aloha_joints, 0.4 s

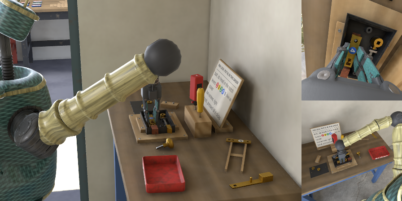R joints 135 35 54 119 -61 -69 -1, 608 -94 57, 0 0 -100, 92 -38 0, 24. Torso joints 464. Base. Camera -382 -1690 852, 49 79 -36, 85 -53 0
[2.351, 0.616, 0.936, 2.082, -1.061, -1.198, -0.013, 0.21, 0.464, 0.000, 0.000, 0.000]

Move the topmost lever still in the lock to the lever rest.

[2.421, 0.677, 0.906, 2.065, -1.020, -1.254, 0.087, 0.20, 0.464, 0.000, 0.000, 0.000]
